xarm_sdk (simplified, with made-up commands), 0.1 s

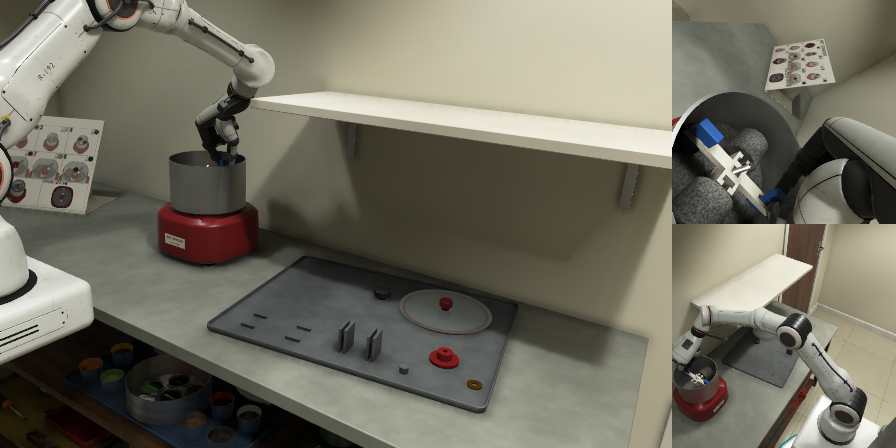R 774 171 1029, 31 2 -95, -6 100 0, 0, tips 22 53 176, 23 83 178, 10 64 89, -15 60 79, -31 59 73. Base. Camera -279 -826 1355, 81 49 -32, 54 -84 5
arm.set_servo_cartesian([774.1, 170.9, 1029.2, 180.0, 18.1, -176.5])
arm.set_gripper_position(0)
arm.move_thumb(22.2, 53.0, 175.7)
arm.move_index(23.0, 82.6, 177.8)
arm.move_middle(9.6, 64.4, 88.5)
arm.move_ring(-14.6, 60.5, 79.5)
arm.move_little(-31.2, 59.4, 72.6)
base.move(0.0, 0.0, 0.0)

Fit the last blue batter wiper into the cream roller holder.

arm.set_servo_cartesian([773.4, 171.1, 1024.4, 179.9, 18.0, -176.8])
arm.set_gripper_position(2)
arm.move_thumb(24.2, 61.4, 172.9)
arm.move_index(24.4, 73.7, 175.1)
arm.move_middle(9.6, 64.5, 88.6)
arm.move_ring(-14.8, 60.6, 79.1)
arm.move_little(-30.5, 59.0, 73.0)
base.move(-0.1, -0.1, 0.0)
